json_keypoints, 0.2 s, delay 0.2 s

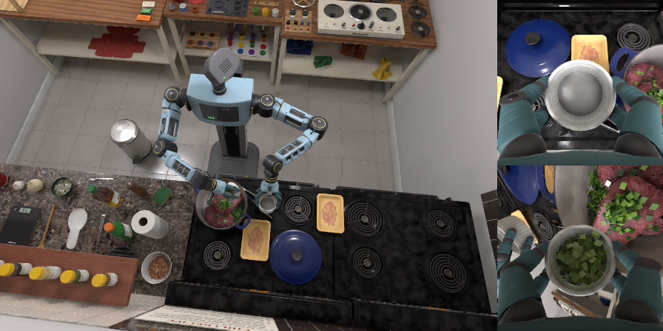R 507 99 206, -5 54 -84, -25 -82 -51, 78, tips 19 -47 131, 19 48 131, -19 46 131, -19 -45 131. L 543 289 209, 62 0 -79, -1 -100 0, 75, tips 19 46 131, 19 -45 131, -19 -45 131, -19 45 131. Base. Camera 857 238 1490, -36 -4 -93, -11 99 -1
{"right": {"points": [512.8, 33.5, 306.3, 519.1, 139.0, 231.1, 494.1, 58.4, 180.4], "thumb": [18.6, -46.6, 130.8], "index": [18.6, 48.0, 131.3], "middle": [-18.6, 45.9, 131.3], "ring": [-18.6, -45.2, 131.4]}, "left": {"points": [468.9, 289.4, 303.0, 542.5, 241.3, 208.4, 543.4, 336.8, 208.7], "thumb": [18.7, 46.3, 130.6], "index": [18.6, -45.3, 131.0], "middle": [-18.6, -45.1, 131.4], "ring": [-18.6, 45.0, 131.4]}, "base": [0.0, 0.0, 0.000]}

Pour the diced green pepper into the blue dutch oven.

{"right": {"points": [539.0, 7.9, 296.4, 538.4, 121.3, 238.8, 498.1, 65.5, 190.7], "thumb": [18.6, -15.5, 126.2], "index": [19.6, 3.0, 122.3], "middle": [-17.6, 0.9, 120.4], "ring": [-17.6, -1.2, 120.5]}, "left": {"points": [468.4, 289.6, 303.5, 542.1, 248.9, 209.0, 542.9, 329.5, 209.2], "thumb": [18.4, 13.6, 125.7], "index": [18.6, 1.7, 119.0], "middle": [-18.6, 2.9, 118.4], "ring": [-18.6, -2.9, 118.4]}, "base": [0.0, -0.2, 0.000]}
